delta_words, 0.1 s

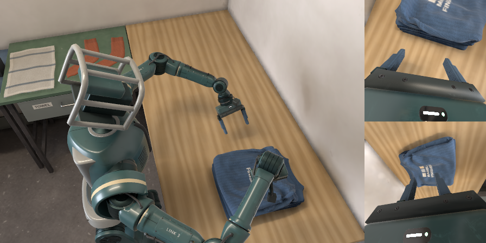R 267 1010 578, 15 95 26, -97 19 -16, 46. L 217 1174 962, 36 79 -49, -91 19 -36, 99. Base. Camera 2114, -2 76 65, 100 3 0

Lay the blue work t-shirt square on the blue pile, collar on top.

R right 0 L right 2 down 17 away 5 tipnear 3 tipright 1
